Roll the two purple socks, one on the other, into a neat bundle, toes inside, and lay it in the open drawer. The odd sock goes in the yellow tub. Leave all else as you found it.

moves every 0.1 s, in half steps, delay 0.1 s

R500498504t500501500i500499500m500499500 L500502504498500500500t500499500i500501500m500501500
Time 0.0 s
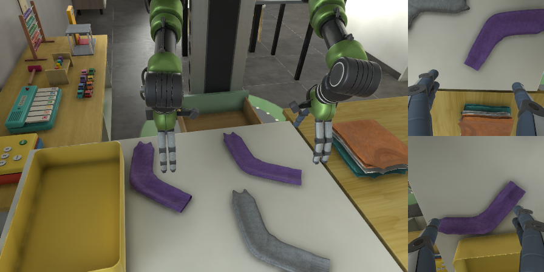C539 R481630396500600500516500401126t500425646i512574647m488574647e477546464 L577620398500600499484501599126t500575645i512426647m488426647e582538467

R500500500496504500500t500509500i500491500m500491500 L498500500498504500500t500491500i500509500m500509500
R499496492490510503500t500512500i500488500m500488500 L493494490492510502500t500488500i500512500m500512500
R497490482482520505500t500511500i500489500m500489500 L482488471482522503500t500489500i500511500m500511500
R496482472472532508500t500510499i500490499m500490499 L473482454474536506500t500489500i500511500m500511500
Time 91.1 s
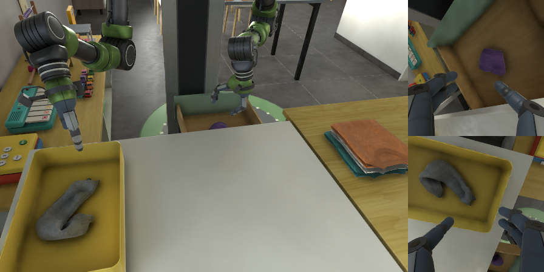C539 R426614388500600500449500586080t500451646i512548647m488548647e433600479 L527647475459589520581545461066t500542645i512459647m488459647e566595555

hold
hold
hold
hold
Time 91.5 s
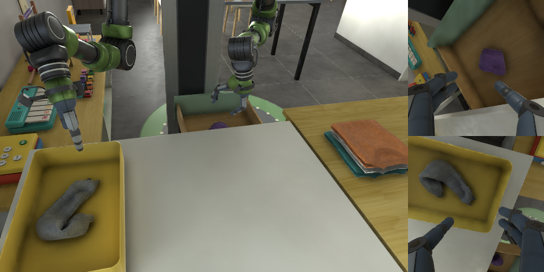C539 R426614388500600500449500586080t500451646i512548647m488548647e433600479 L527647475459589520581545461066t500542645i512459647m488459647e566595555

done
